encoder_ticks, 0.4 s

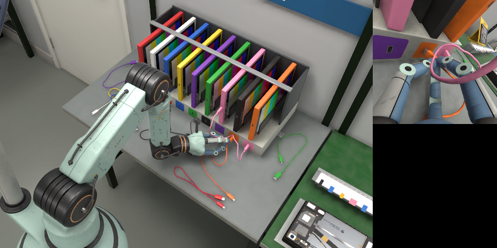R joints -4 60 114 44 -81 86, 551 -133 43, 75 -63 -18, -63 -77 8, 0, tips 0 -5 147, 8 5 147, -7 6 147. Torso joints 281. Base. Camera -184 -526 1205, 48 38 -79, 61 -79 -1
2007,2731,3348,2543,1122,3028,0,0,-5,147,8,5,147,-7,6,147,281,0,0,2048

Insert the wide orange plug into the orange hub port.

2007,2742,3326,2542,1128,2997,0,0,2,143,-2,-1,142,2,-1,142,281,0,0,2048
